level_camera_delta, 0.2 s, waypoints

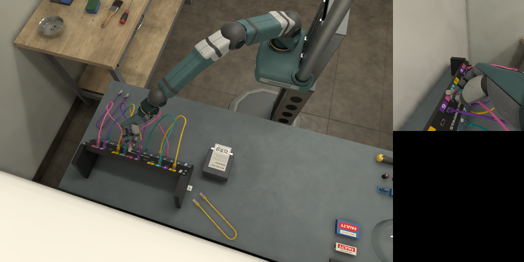R -326 1040 374, -9 68 -73, -96 13 24, 0, tips 15 36 125, 16 58 126, 6 45 63. Base. Camera 2090, -5 93 38, 100 5 0

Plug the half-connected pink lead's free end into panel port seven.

R493518502502500499501t502518493i503482493m500500500 B500500500
